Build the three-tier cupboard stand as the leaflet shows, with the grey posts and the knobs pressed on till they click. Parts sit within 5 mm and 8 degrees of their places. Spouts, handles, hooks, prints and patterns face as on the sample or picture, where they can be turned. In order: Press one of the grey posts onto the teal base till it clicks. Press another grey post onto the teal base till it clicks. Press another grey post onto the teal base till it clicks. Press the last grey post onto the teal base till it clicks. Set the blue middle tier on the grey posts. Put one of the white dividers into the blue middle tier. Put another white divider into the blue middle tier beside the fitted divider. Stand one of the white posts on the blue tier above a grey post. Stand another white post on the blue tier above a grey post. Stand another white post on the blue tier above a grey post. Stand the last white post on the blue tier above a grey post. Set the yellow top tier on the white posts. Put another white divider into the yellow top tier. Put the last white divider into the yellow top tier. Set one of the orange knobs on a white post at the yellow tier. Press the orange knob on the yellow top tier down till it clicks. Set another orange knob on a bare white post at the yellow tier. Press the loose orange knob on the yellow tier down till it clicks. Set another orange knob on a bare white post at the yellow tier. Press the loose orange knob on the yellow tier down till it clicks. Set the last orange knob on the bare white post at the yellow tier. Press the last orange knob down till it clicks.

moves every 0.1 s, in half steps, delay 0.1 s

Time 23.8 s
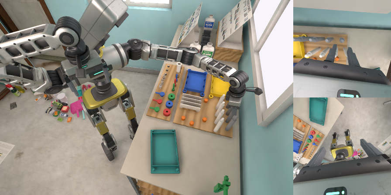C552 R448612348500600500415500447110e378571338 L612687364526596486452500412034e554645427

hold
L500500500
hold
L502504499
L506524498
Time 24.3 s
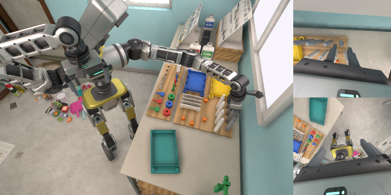C552 R448612348500600500415500447110e378571338 L613689363526595486452500412034e554645427

L509544495499502503500
L511552494
L509546495
L506528498
hold
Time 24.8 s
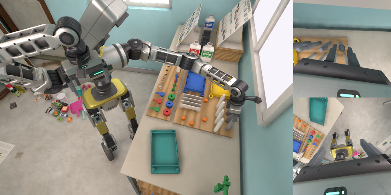C552 R448612348500600500415500447110e378571338 L615700362525596485451499413034e553649423

hold
L500498500499500498466
hold
hold
hold
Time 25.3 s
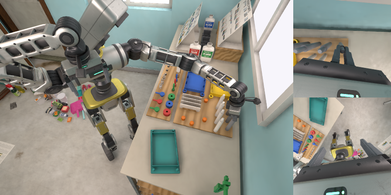C552 R448612348500600500415500447110e378571338 L616700362526595485451499413012e553649424

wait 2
L500472500
L500438500
L500408500
L499398498
L497398499
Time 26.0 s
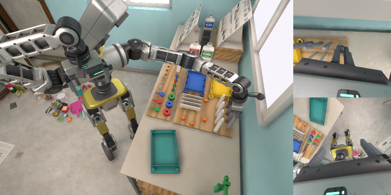C552 R448612348500600500415500448110e378571338 L616686362526595485451499413012e554643423

L492404494
L479414488e502460487
L466424482e501464491
L448446473500502500500
L433468464
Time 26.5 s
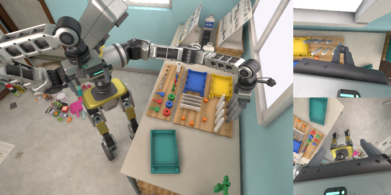C552 R448612348500600500415500447110e378571338 L610662359526595485451499413012e554634421

L418490458501502502500
L410504453501504502500
L405516452
L405522450500502500500
L405526450500504500500e495514479
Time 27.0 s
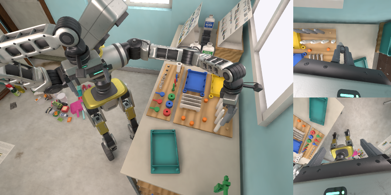C552 R448612348500600500415500448110e378571338 L587662347525595485449500414012e553639418

L405526450
L403522451
L403524451501504502500
L405524450
L405526450
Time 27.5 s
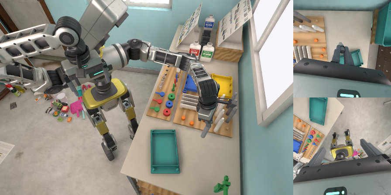C552 R448612348500600500415500447110e378571338 L564668335525596484447500415012e551642411

L405526450500504500500
L403524451e471508447
L403524451500504500500
L405524450
L405526452500502500500
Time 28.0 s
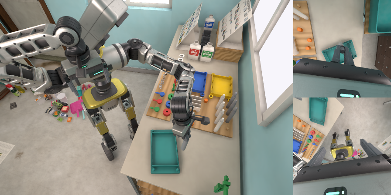C552 R448612348500600500415500447110e378571338 L535675321524596484444500417012e541646393

L405524452500504500500
L405524450
L405526452498504501500
L418532458
L436540467e457508468
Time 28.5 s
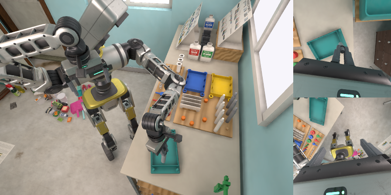C552 R448612348500600500415500448110e378571338 L513681309524596483442500418012e529649381

L459546478
L479544488500502500500
L492528496
hold
L501500502
